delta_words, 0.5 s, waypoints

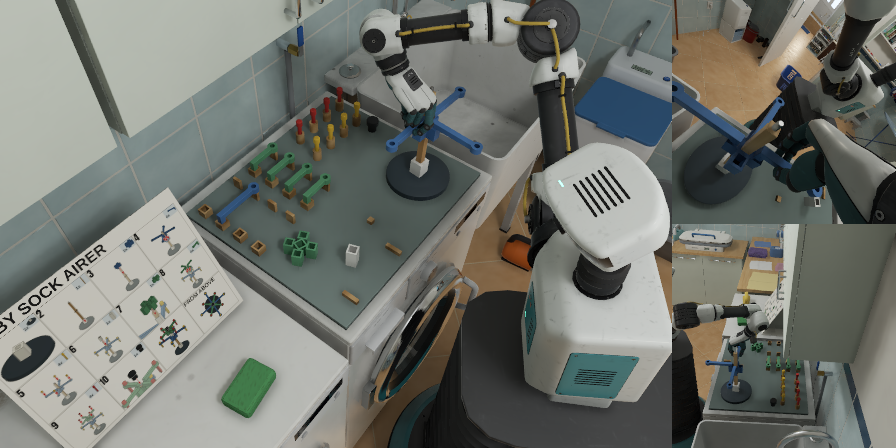R 168 828 922, -3 100 -1, 77 2 -64, 9, tips 14 35 125, 24 60 125, 6 59 126, -10 43 56, -22 41 51. Base. Camera 1901, 0 79 62, 100 0 0

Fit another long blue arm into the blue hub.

R down 13 away 1 cw 1 tipleft 1 close 9t499513496i499495498m500492497r500500500l501499501 B500500500
